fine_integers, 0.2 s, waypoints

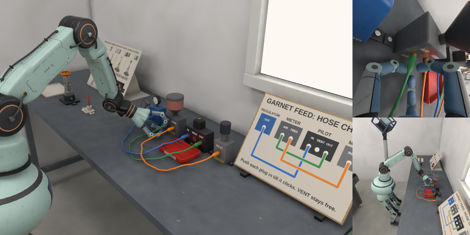R 597 73 878, 69 -47 -54, -24 -86 44, 22, tips 0 -16 131, 17 10 132, -18 11 133. Base. Camera -88 -1036 1533, 51 75 -42, 83 -56 0
59653,7310,87760,23762,-541,10864,2169,0,-1567,13069,1744,998,13200,-1792,1052,13279,0,0,0

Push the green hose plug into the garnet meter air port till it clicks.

60185,7562,88359,23815,-604,10946,1954,0,-1267,12669,1773,1005,13215,-1852,1056,13227,11,17,3
